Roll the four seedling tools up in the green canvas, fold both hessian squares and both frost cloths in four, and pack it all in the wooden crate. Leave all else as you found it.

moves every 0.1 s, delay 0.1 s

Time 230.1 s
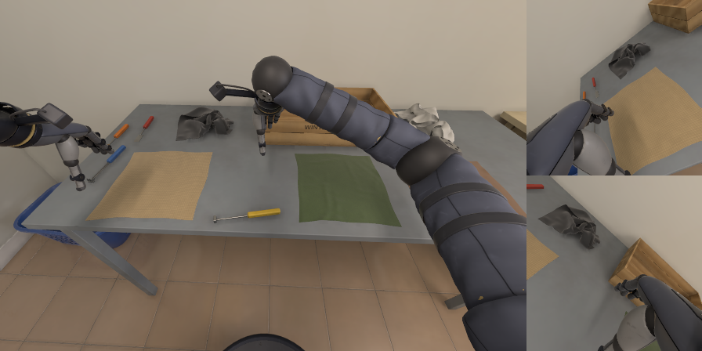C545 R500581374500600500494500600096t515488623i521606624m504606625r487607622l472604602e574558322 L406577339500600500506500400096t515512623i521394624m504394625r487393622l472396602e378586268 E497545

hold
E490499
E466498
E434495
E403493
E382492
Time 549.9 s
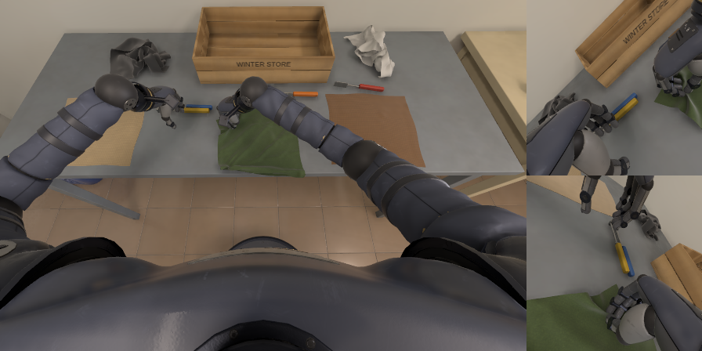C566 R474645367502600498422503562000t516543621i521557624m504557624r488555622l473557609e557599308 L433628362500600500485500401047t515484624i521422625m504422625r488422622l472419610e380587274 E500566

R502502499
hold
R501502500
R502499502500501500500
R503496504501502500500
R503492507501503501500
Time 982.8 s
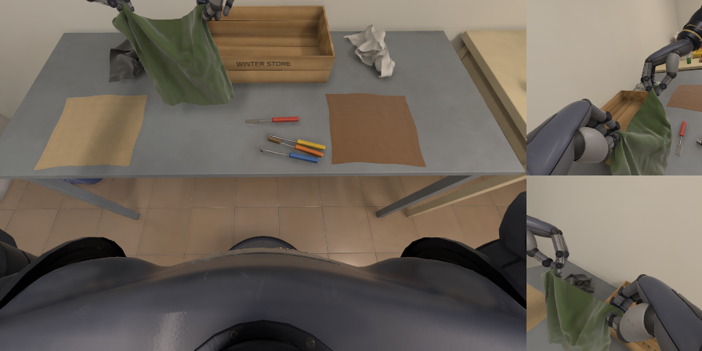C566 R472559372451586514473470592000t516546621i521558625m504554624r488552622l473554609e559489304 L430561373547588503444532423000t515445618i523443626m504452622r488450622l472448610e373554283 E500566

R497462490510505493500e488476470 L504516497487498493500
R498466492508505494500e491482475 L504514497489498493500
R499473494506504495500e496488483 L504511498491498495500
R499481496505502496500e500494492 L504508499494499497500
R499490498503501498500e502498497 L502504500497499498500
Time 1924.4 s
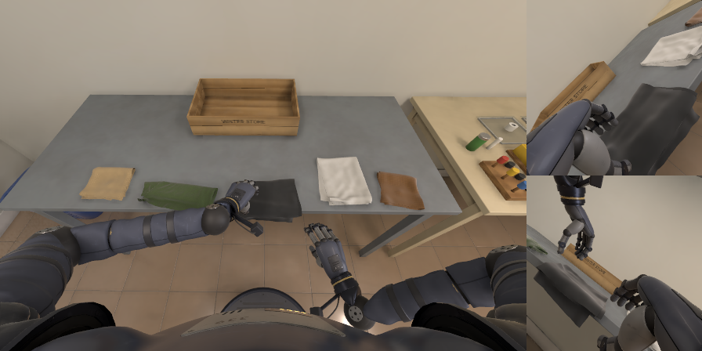C555 R539664307476568569477427564054t515512624i521582625m504582625r487582621l472584609e617598271 L488654335513595530463533413055t515488625i521418625m504418626r487418622l472416609e395603277 E500555

R490499505499500500500 L484506476517498493500
R483498509498500500500 L487511473517498493500e490510458
R479497511497500499500 L490516473515499494500
R478498511497500499500 L493518475513499495500
R482498509498500499500 L496516479511499496500
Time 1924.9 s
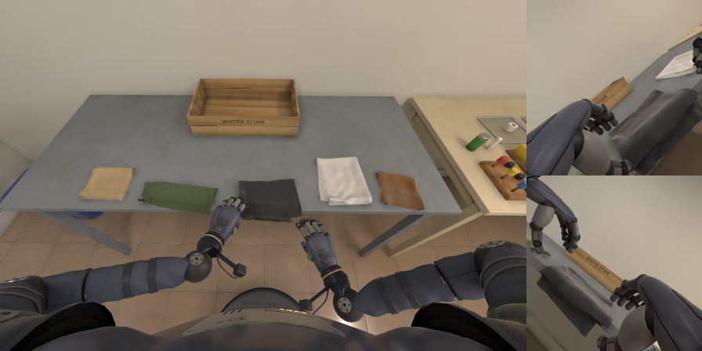C555 R530663312477571566477430567054t515512624i521582625m504582625r487582621l472584609e613600275 L482660322522580557471561426055t515488625i521418625m504418626r487418622l472416609e391609256 E500555

R487498506 L498512484508499497500
R494499504499500500500 L499507491
L500503497501500499500
R500500500
hold
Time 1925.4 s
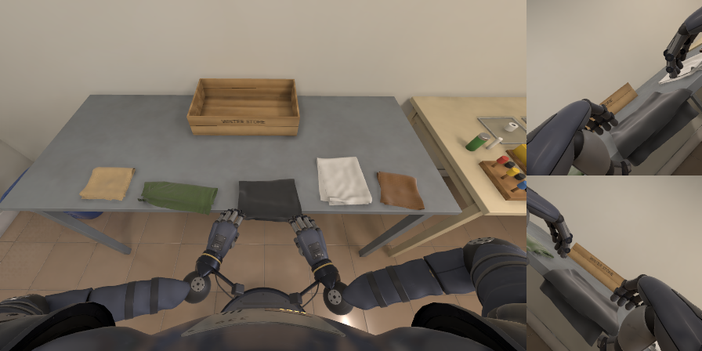C555 R527663314477572565476431568054t515512624i521582625m504582625r487582621l472584609e611601276 L481663318524574563474567430055t515488625i521418625m504418626r487418622l472416609e392610252 E500555

R501500499 L500499501499500501500
R505500498501500500500 L502493506496500502500
R510501496502500500500 L505487511492500503500
R514503495502500501500 L509484516488501505500
R517503494502500501500e507495496 L512483520485501506500e503494531
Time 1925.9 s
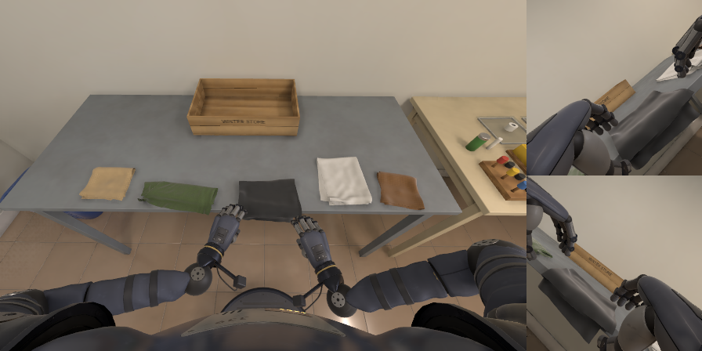C555 R531663312477571567477429567054t515512624i521582625m504582625r487582621l472584609e613600274 L483659322520582553471557423055t515488625i521418625m504418626r487418622l472416609e392609256 E500555

R516502494502500501500e506495497 L515485522483502507500
R513502495502500501500 L516490523482502507500
R509502496 L517494523482502507500
R504501498 L519498523483502507500
R501500499 L521503523483502507500
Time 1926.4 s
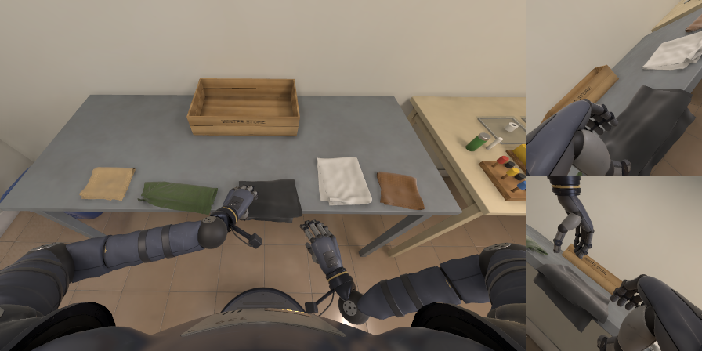C555 R537664310476569569477427565054t515512624i521582625m504582625r487582621l472584609e615599273 L491654333511596526463529412055t515488625i521418625m504418626r487418622l472416609e397607274 E500555

L523508524483502507500
L526514525483502508500
L526518524484502507500
L520520518488502505500
L512521511493501503500
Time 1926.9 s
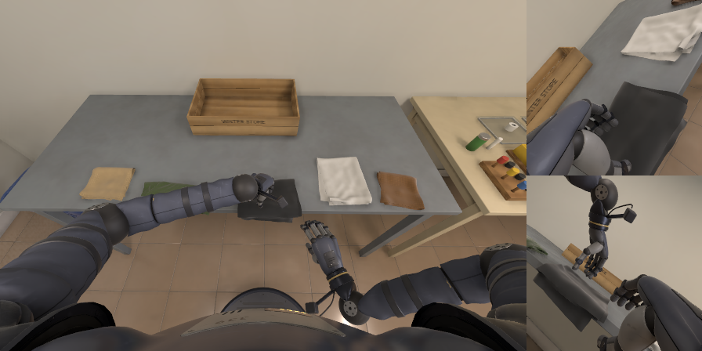C555 R537664310476569569477427565054t515512624i521582625m504582625r487582621l472584609e615599272 L504663346497600493457493410055t515488625i521418625m504418626r487418622l472416609e420603297 E500555

L505519505497501501500e513501505
L501516501
L499511501
L500506503500499500500
L500504510
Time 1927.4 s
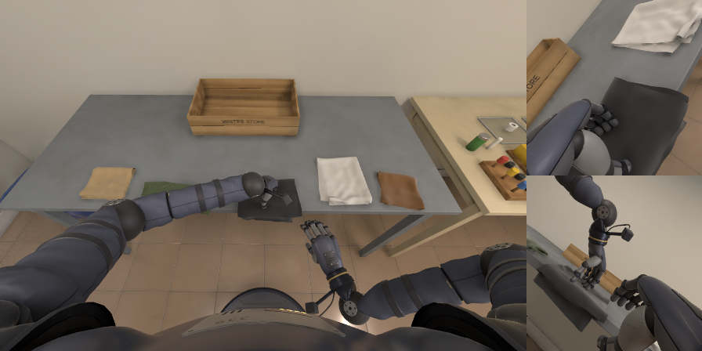C555 R537664310476569569477427565054t515512624i521582625m504582625r487582621l472584609e615599273 L506670348496599491456490411054t515488625i521419625m504419625r487418622l472416609e424604298 E500555

L499503518i500498500
L499503520i500497500
L499502516i500496500
R500500501 L499497509m500496500
L498491503500500500500
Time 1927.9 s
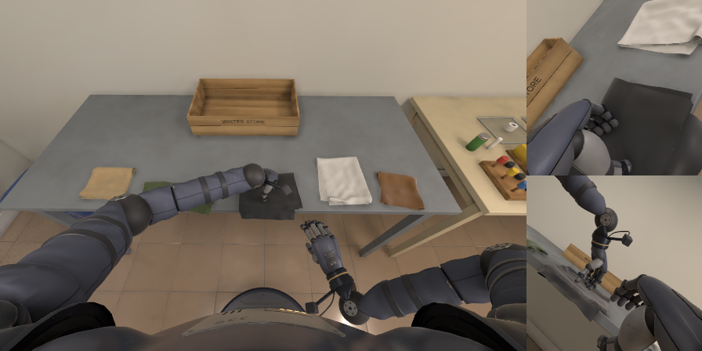C555 R537664310476569569477427565054t515512624i521582625m504582625r487582621l472584609e615599273 L506669356496599491457490410055t515488625i521418625m504419625r487418622l472416609e427602301 E500555

L495484497502500499500
L491481492505499498500i500501500m500501500
L482481484509499496500e467500486
L474481477513499494500e456502475
L472483473516498493500e455506466
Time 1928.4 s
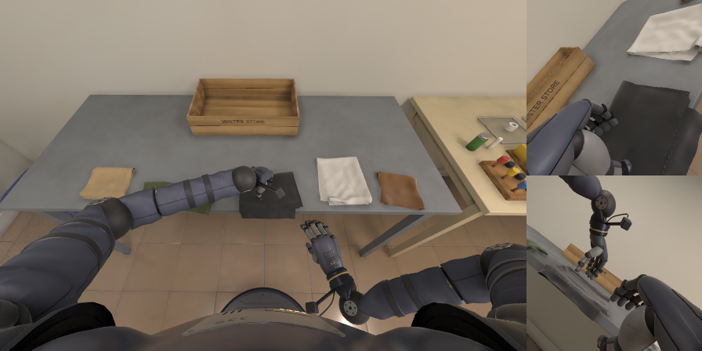C555 R537664310476569569477427565054t515512624i521582625m504582625r487582621l472584609e615599272 L500661351500600501458501409055t515488625i521418625m504418625r487418622l472416609e418602298 E500555

L473486471516498492500e459507460
L475490471516498492500e464507457
L478494472517498492500e469507455
R498500501 L482499472517498493500
R495500503t500502500i500499500r500499500l500499500 L485503471517498493500t500499500r500501500l501501500
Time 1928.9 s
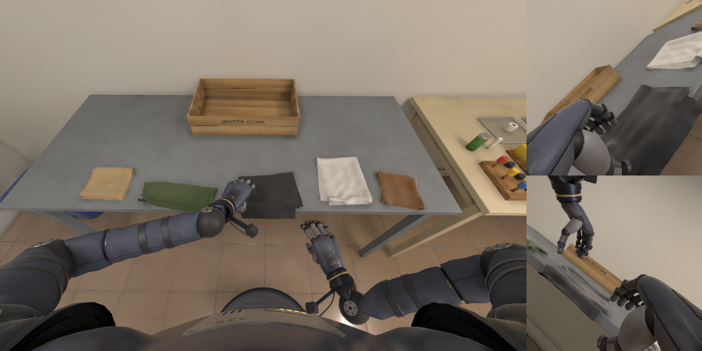C555 R537664310476569569477427565054t515512624i521582625m504582625r487582621l472584609e615599273 L487654337514593533464536414055t515488625i521418625m504418625r487418622l472416609e397605276 E500555

R491500506500501500500t500501500m500499500 L488509471517497493500t500494499i500503500m500501500
R487500509500502500500t500501500r500498500l500498500 L490515471517497494500t500498500i500502500m500502500l500502500
R484500510499502499500t500506500i500497500m500498500 L492519473516497494500t500494500i500504500r500501500l500501500e502510463
R484500510t500501500i499500500m500499500 L495519476514498495500t500501500i500500501m501500500l500501500
R487499508499501500500t500506500i500496500m500498500 L498517482511498496500i500500501m500501500
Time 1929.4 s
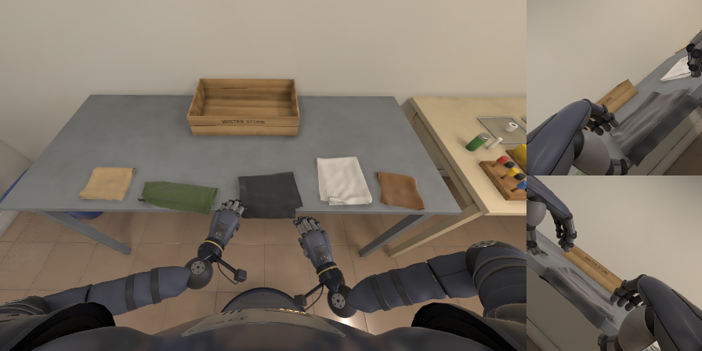C555 R529664315478569569478428566049t515516624i521579625m504580625r487580621l472582609e610602275 L482661322522575563475566429048t515483624i521421626m504420625r487419622l473418609e393612249 E500555

R491500506t500498500i500499500m500499500 L499513487508498497500i500499500
R496500503i501500500 L500507493i500500499
Ri500501500
Ri500501500
L500500500
R499501501t500499500i500502500m500501500r500501500l500501500 L501501501t500502500i500499500m500499500r500499500l500499500
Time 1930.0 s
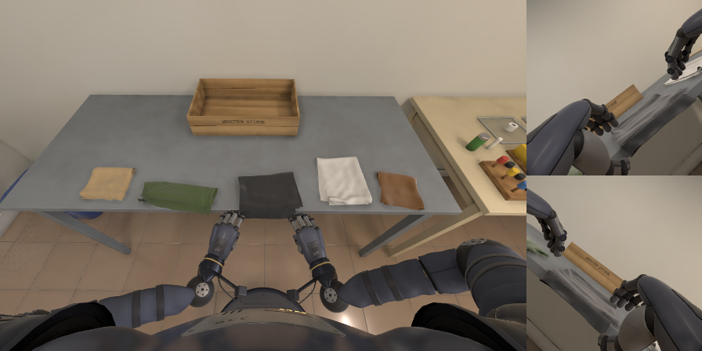C555 R527664316478570568479428567050t515514624i521579625m504579625r487580621l472582609e609603276 L481664318523570568478572434050t515485624i521420625m504420625r487419622l473418609e395614246 E500555

R498505507499500499500 L505505506498500500500
R496509514497500499500t500497500i500503500m500503500r500503500l500503500e493500509 L509509512497500501500t500503500i500497500m500497500r500497500l500497500
R496514521496501499500e491500512 L512513519496500502500
R495516525496500499500t500496500i500503500m500504500r500503500l500503500e490501512 L513516523496500501500t500504500i500496500m500496500r500497500l500497500
R495515525497500499500i500503500 L510515523l500498500
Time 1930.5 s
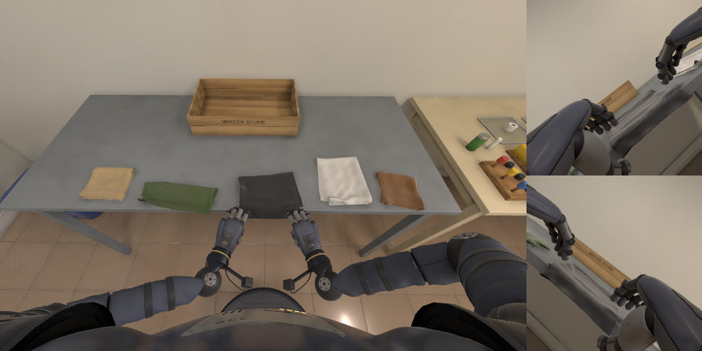C555 R525669323480573565478432570055t515512624i521582625m504582625r487583621l472585609e606604279 L486669325522573565477568431056t515488624i521418625m504418625r487417622l472415609e400617249 E500555

R497512523t500496500i500503500m500503500r500503500l500503500 L507513520t500504500i500497500m500497500r500497500l500497500
R499511520503500501500i500503500m500503500r500503500 L503511519503500499500i500498500m500497500r500497500l501499500
R500510518506500502500t500497500r500503500l501502500 L501509518506501498500t500503500i500498500l500499500
R500506517506500501500i500502500 L500506517505500499500l500499500
R501502516504500501500t500499500i500501500 L500503516503500499500t501500500
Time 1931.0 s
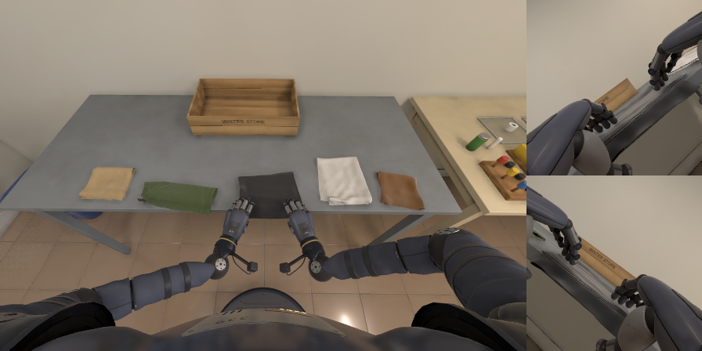C555 R524676336479569569479428566065t515507624i521587625m504587625r487588621l473588609e599606283 L488676337523569568478572434065t514494624i521413625m504413625r487413622l472411609e409621256 E500555

R501499513 L499500513
R500497508t500504500i500496500m500496500r500496500l499499500e499496506 L500497508t500496500i500504500m500504500r500503500l500504500
R500493502t500505500i500498500m500499500l499498500 L500492502t500494500i500503500m500501500
R501490496t500503500i500497500m500497500l499501499 L499490497t500497500i500503500m500503500l500501500
R501489494i500499500m500499500r500494500l499500499 L499490493t500497500i500502500m500501500r500506500l500505500
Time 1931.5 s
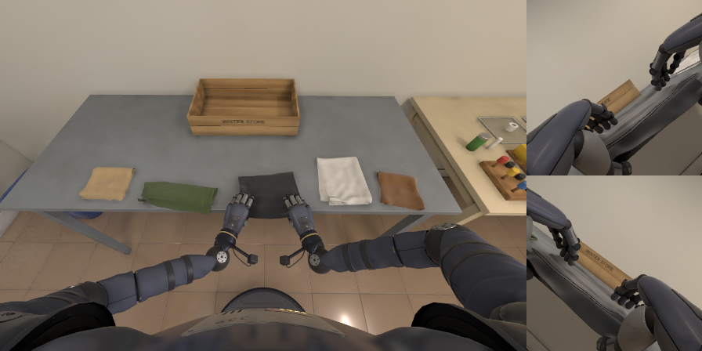C555 R524673339478568570479427565059t515510624i521585625m504585625r487584621l473583611e600605285 L488673340524569569478573435058t515489624i521416625m504415625r487415622l473414609e408620258 E500555

R501490494t500505500i500496500m500498500l499497498 L499490493t500492500i500505500m500503500r500506500l500506500
R501493495t500503500m500497500r500497500l499504498 L499491495t500496500i500505500m500505500l500504500
R501497496t500504500i500495500m500495500r500495500l500497498 L499491497t500496500i500505500m500505500r500505500l500503500
R500499496t500504500i500495500m500495500r500495500l500498499 L499491499t500497500i500505500m500505500r500505500l500504500
R500500497t500508500i500495500m500495500r500495500l500492500 L499494501i500505500m500505500r500506500
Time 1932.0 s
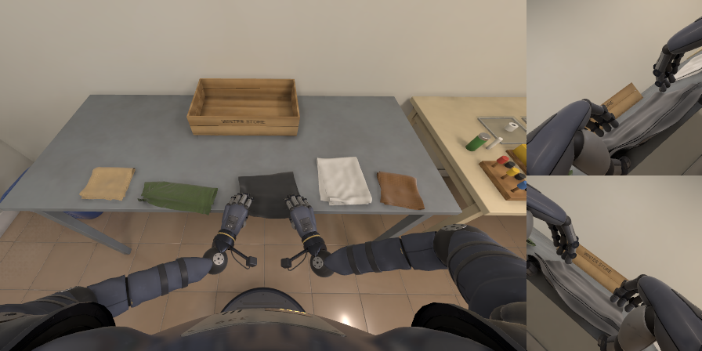C555 R525670337478568570480427565048t515515624i521578625m504579625r487576622l473580609e602604284 L487668338524569569478573435045t515483624i521423625m504422625r487424622l473422609e405619256 E500555

R501501497t500504500i500495500m500495500r500495500 L500496504t500496500i500505500m500505500r500505500l500504500
R501502498t500504500i500495500m500495500r500495500l500495500 L500497507499500501500t500496500i500505500m500505500r500506500l500504500
R501502498t500504500i500495500m500495500r500495500l500495500 L500499507498500501500t500496500i500504500m500505500l500504500
R500501498t500508500i500495500m500495500r500495500l500495500 L499501506t500496500i500504500m500505500r500506500l500504500
R501501498t500504500i500495500m500495500r500495500l500495500 L499502505499500500500t500496500i500504500m500505500l500504500
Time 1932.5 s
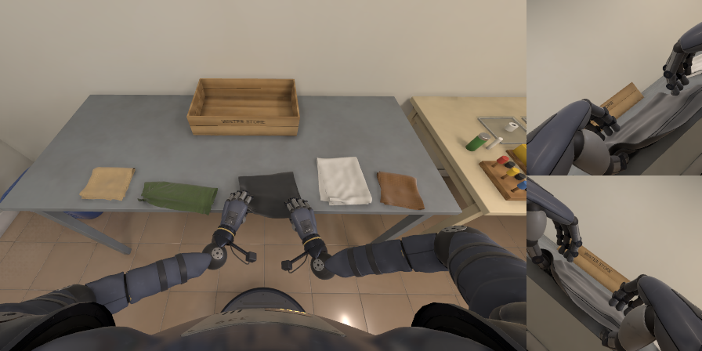C555 R525671336478568570479427565034t515522625i521571626m504572625r487569622l472572609e602604283 L487667340523570568477571434033t515478624i521430625m504429625r487432622l473427609e405619257 E500555

R501501498t500504500i500494500m500495500r500495500l500495500 L499502504t500492500i500504500m500505500r500506499l500505500
R501502498t500504500i500494500m500495500r500495500l500495500 L499502502499500501500t500496500i500504500m500505500l500505500
R500502498t500509500i500494500m500495500r500495500l500495500 L500502500t500496500i500504500m500505500r500505500l500505500
R500502498t500505500i500494500m500495500r500495500l500495500 L500502499499500500500t499496500i500504500m500505500l500506500
R501502498t500505500i500494500m500495500r500495500l500495500 L499503498i500505500m500505500r500505500l500506500
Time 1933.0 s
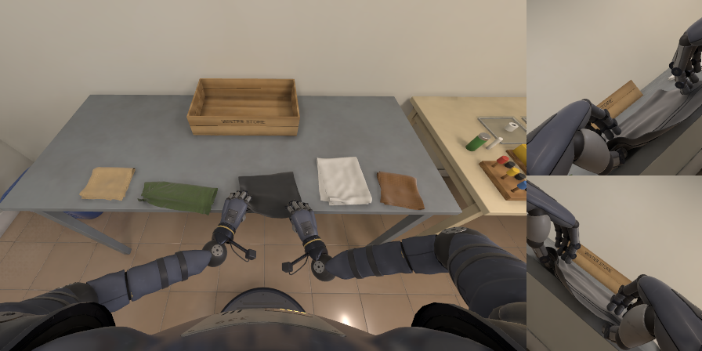C555 R525672335478568570479427565014t515532625i521561626m504563626r487560622l472563609e602605282 L487668342523571566477570432018t515470624i521437625m504438625r487440622l472436610e406619258 E500555

R501502497t500505500i500495500m500494500r500496500l500495500 L499502498t500495500i500505500m500505500l500506500
Rt500505500i500494500m500494500r500495500l501494500 L499502497t500495500i500505500m500505500r500505500l500506500
R500501499t500505500i500494500m500494500r500495500l501494500 L499502497t500495500i500505500m500505500r500505500l500506500
R500501499t500505500i500493500m500494500r500495500l500494500 Lt500495500i500505500m500505500r500505500l500506500
R500501499t500506500i500493499m500494500r500495500l500495500 L500500499t500495500i500505500m500505500r500506500l500506500
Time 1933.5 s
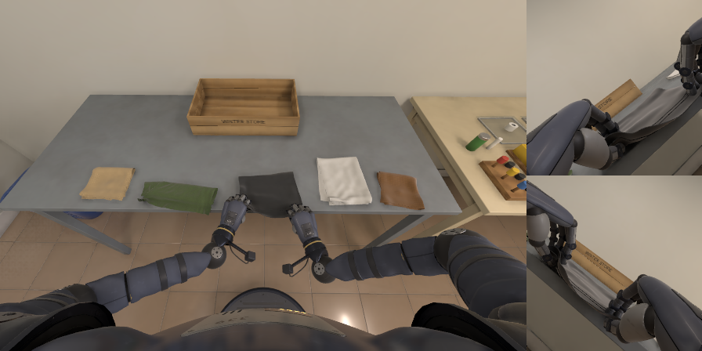C555 R526672334478568570480427565001t515538625i522553626m504554626r487552622l472554609e602605282 L486669341523571566477570432003t515463625i521445626m504445626r487448622l472446610e405619257 E500555

Rt500508499m500494499r500495500l500495500 L500500499499500500500t500494500i500506500m500506500r500505500l500505500
Rt500507499i499496499r500496500 Lt500492500i500507499m500506500
Rt500513496i498491497m500495497 Lt500494498i500506498m500503498
Rt501520492i498486495m500493496 Lt501485495i499509497m501506497
Rt502525489i498484493m501491495 Lt502477491i498513495m501509495
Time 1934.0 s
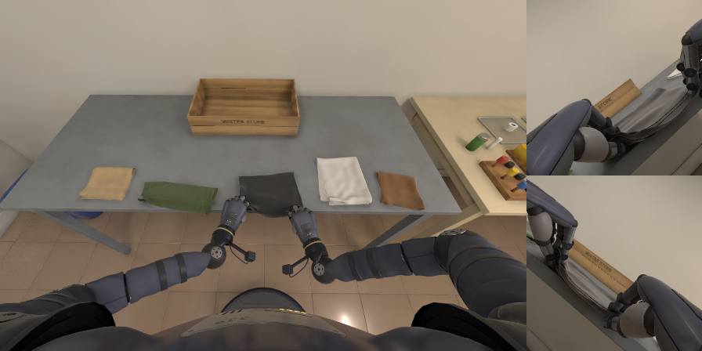C555 R526672334478568570480427565000t515538626i521552626m504553627r487547622l472549609e602605282 L486669340523572566477570432001t515463626i522448626m503447627r487453622l472451610e405619257 E500555

Lt502472490i498514495m501510496
Ri499485494m501491496
Rt503525490
Lm501510495
hold
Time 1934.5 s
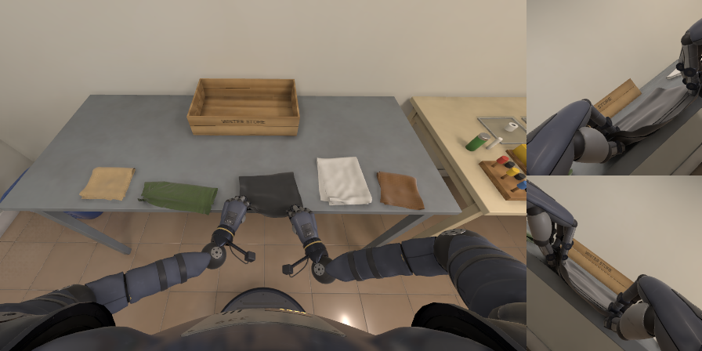C555 R526672334478568570480427565000t515539625i522552626m504553627r487547622l472549609e602605282 L486669340523572566477569432000t515462626i522447626m503447627r487453622l472451610e405619257 E500555

hold
R500501498 L500501498
R500501494 L500501494
R500501491 L500501491
R500500489e500500499 L500501488e497499497
R500500488 L500501487
R499500488 L500500489
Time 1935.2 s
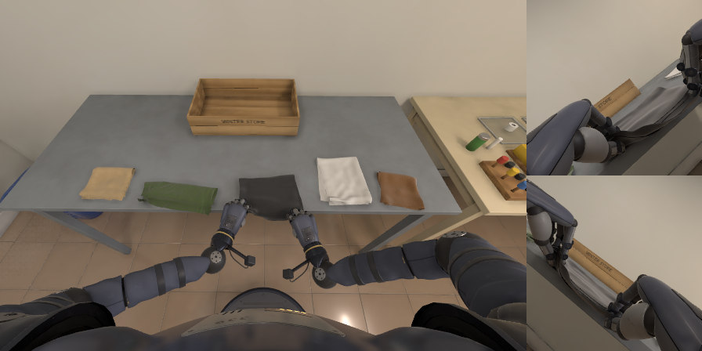C555 R526673329478568570479427565000t515539625i522552626m504553627r487547622l472549609e602606281 L486670336523572566477569432000t515462626i522447626m503447627r487453622l472451610e404618255 E500555

R500500489 L500501489
R500500490 L499501490
R500500492 L499500493
R500500495 L500500495
R500500498
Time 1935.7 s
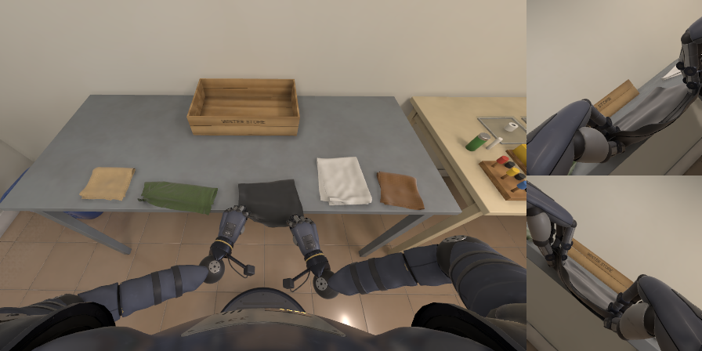C555 R526673324478568570480427565000t515539625i522552626m504553627r487547622l472549609e603607279 L486670331523572566477569432000t515462626i522447626m503447627r487453622l472451610e403618252 E500555

hold
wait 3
R500499500t502523491i498487495m500492496r500501500
R499498501t501514495i499493497m500496497r500504500l500503500
R499498502t500500498i500504499m500504498r500511501l500509500
R499498502t500501499i500503500m500502499r500507500l500507500
